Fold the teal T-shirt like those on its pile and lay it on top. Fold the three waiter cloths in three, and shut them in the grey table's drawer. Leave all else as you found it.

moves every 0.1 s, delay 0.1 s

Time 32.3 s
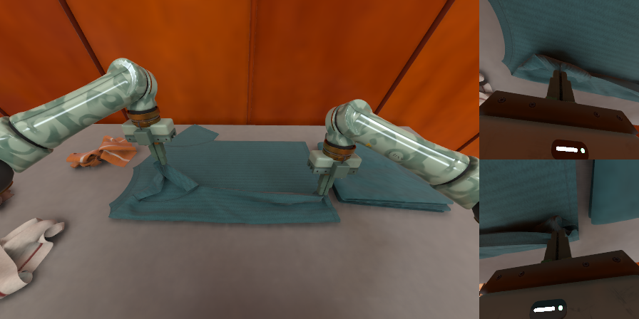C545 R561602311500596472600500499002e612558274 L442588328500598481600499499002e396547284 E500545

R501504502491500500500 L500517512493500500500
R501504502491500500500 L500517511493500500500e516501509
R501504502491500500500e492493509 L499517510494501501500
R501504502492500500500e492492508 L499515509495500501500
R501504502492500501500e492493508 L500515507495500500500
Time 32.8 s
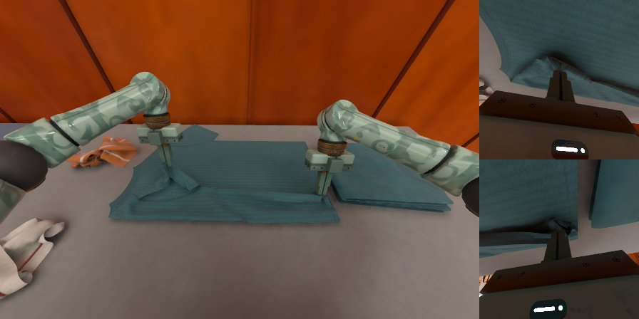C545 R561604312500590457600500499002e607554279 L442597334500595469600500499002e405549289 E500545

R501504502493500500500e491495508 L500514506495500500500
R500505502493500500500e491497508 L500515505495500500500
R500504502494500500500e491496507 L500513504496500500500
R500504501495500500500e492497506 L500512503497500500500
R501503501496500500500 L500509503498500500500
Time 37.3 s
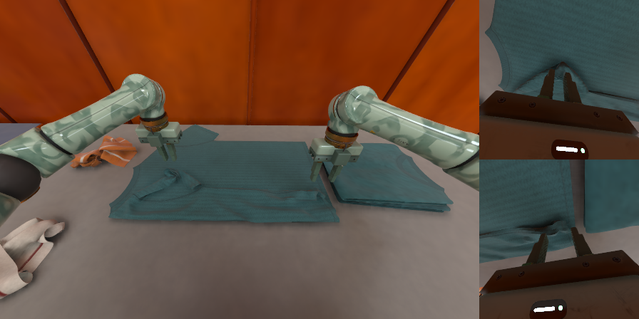C545 R562598317500599484600500499045e614551275 L441596337500600497600500499018e397553284 E500545

R495505479504500500500 L498506477503500499500
R495506481504500500500 L498507478
R496508485504500500500 L498509481501500500500
R497510488505500500500 L498510483
R498513489504500500500 L499513485
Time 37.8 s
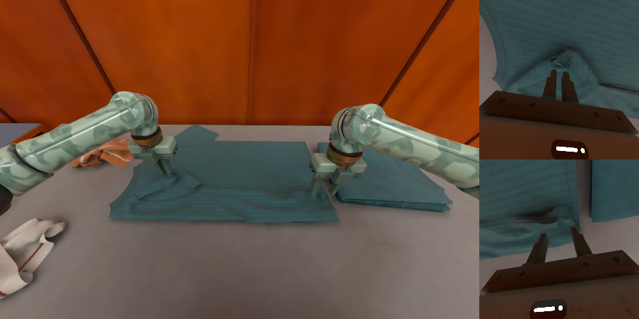C545 R560602308500600493600500499045e618554269 L440601327500600501600500499011e389556277 E500545

R498516490504500500500 L500516488500500500503e495513492
R499518493504500500500 L500519491
R499518495503500500500 L500519493
R499516496503500500500 L499517494
R499513498 L500514496500501500514
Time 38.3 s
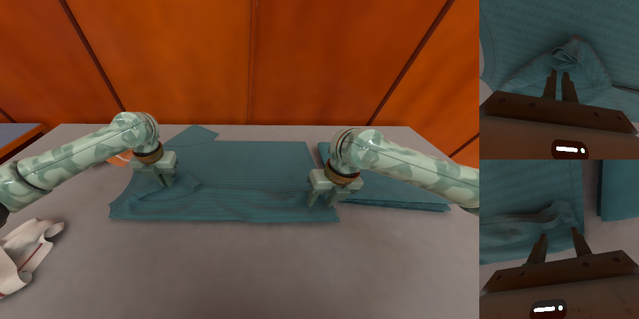C545 R559611304500600499600500499045e620559265 L440610322500600501600500499025e387562273 E500545

R500507502 L500508501
R500503506 L500503506500500500514
R500500508 L500500509
R500499509501500500500 L500499510500500500513
R501499509 L500499509
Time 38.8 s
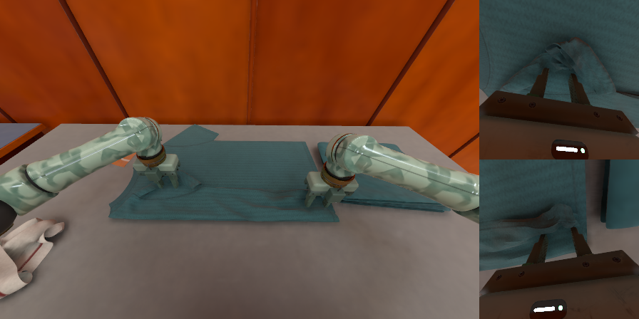C545 R559612308500600500600500499045e618560266 L440612325500600500600500498052e389563274 E500545

R501500508 L501499509500500500512
R501500508 L500499509
R500499509 L500499509500500500511
R500499509 L500499509
R501499508 L500499510500500500511
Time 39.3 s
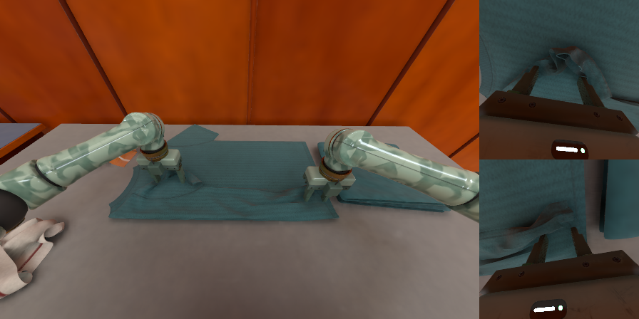C545 R559612312500600500600500499045e617561268 L440612330500600500600500498075e392563277 E500545

R502500508 L500499510
R501500509 L501499509501500500511
R501500509 L500500509
R501499508500500500503 L500500510500500500509
R502499508 L500499510
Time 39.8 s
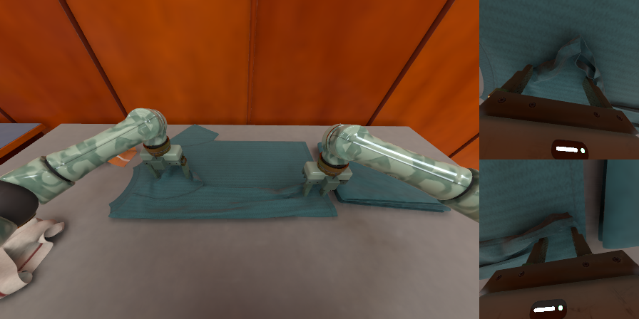C545 R560612317500600500600500499048e615561270 L441612336500600500600500498106e395563279 E500545

R502499509 L501499510500500500504
R501499509 L500499510
R501499509500500500503 L501499511
R501500509 L501499511
R502500509 L501499511
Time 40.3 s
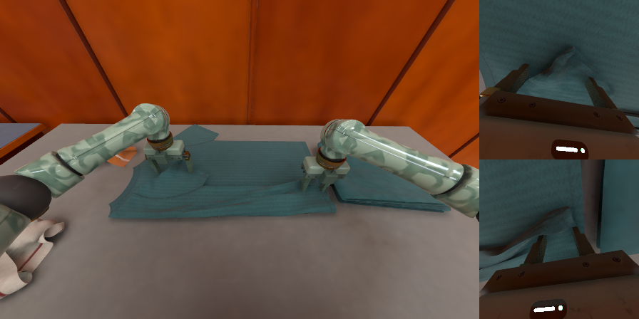C545 R561612322500600499600500499051e613561272 L441612341500600500600500498110e399563282 E500545

R502499509 L500499511
R502499510501500500503 L500500511
R501499510 L501500511
R501500510 L501499511
R501499510e494504504 L500499511
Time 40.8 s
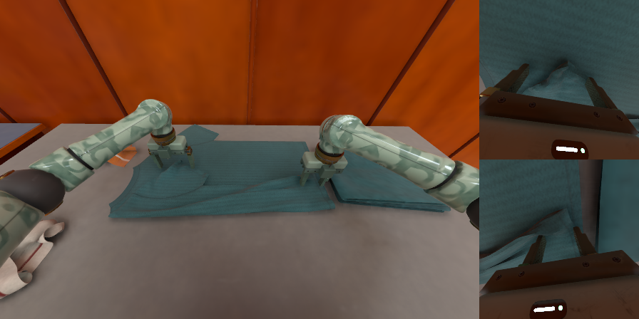C545 R561612327500600500600500499054e611561274 L441612347500600500600500498110e404562285 E500545

R501498510 L500498512501500500497
R501495511501500500500 L500495512
R501490511502500500500 L501489512502500500492
R500483511503500500500 L500483511503500500500
R499476511504500500500 L500477511505500500491
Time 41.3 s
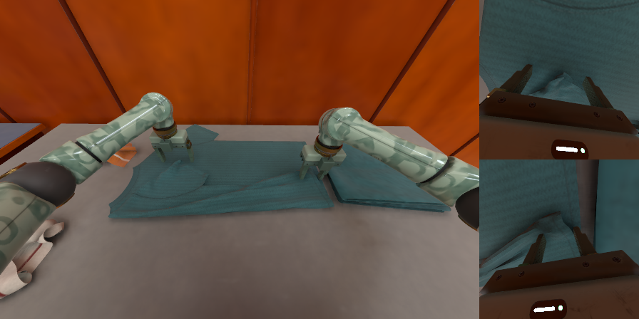C545 R562608333500600502600500499054e608560276 L441608353500600502600500498099e408559288 E500545

R500470512505500500500 L500472511505500500500
R500470511505500500500 L500471510505500500500
R501480507504500500500 L500480506504500500500
hold
L500499500
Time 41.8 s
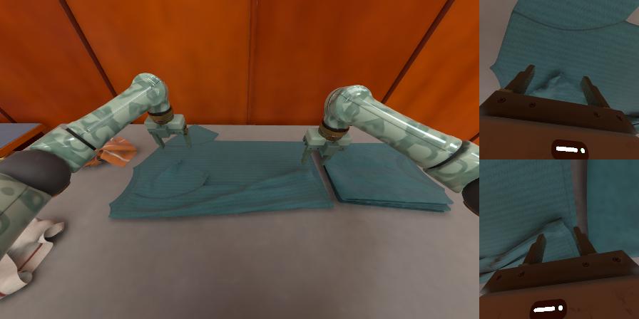C545 R562598337500600509600500499054e609555278 L441597358500600509600500498090e408555289 E500545

hold
R499500498
R498501493498500500500
R496504487496500500497
R495507483495500500500
